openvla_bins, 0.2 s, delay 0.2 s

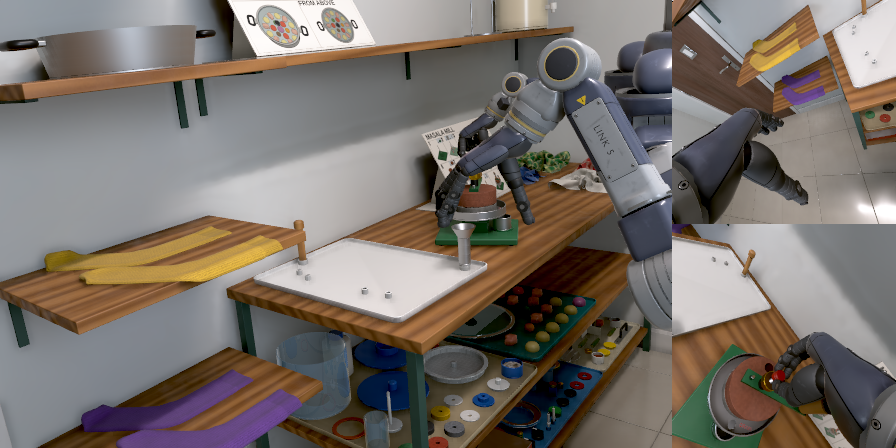R 390 -175 1757, 8 96 28, -95 -1 30, 8, tips 17 34 124, 23 58 125, 6 55 124, -10 43 56, -22 42 51. L 222 -11 915, 10 96 27, 93 1 -36, 96, tips 15 12 123, 21 -106 124, 4 -106 125, -13 -107 122, -28 -104 102. Base. Camera 567, -9 -96 -27

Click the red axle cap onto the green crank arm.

128 127 128 128 128 128 0 128 128 128 128 128 128 128 128 128 128 128 128 128 128 128 128 128 128 128 128 128 255 128 128 128 128 128 128 128 128 128 128 128 128 128 128 128 128 128 128
